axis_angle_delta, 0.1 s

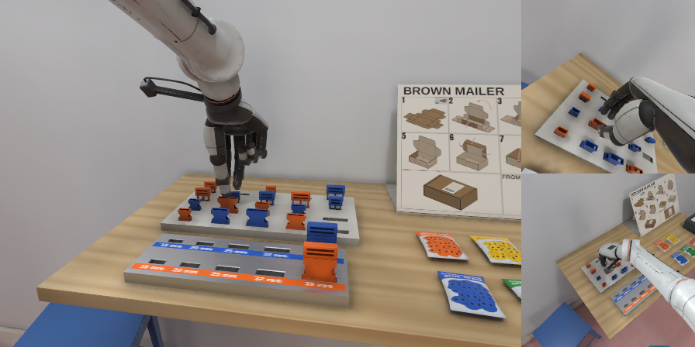R 702 -202 79, 3 -1 -100, 99 -13 3, 23, tips 21 44 177, 34 89 179, 9 88 178, -14 57 94, -30 55 84. Base. Camera 3 -318 318, 95 7 -30, 7 -100 -1

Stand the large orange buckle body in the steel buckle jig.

position: 0.2 0.1 -0.5; rotation: 0.31 -0.95 -0.02 0.6; gripper: 2.3; thumb: 0.0 0.0 0.0; index: 0.0 0.0 0.0; middle: 0.0 -0.1 0.0; ring: 0.0 0.0 0.0; little: 0.0 0.0 0.0
base: 0.0 0.0 0.0
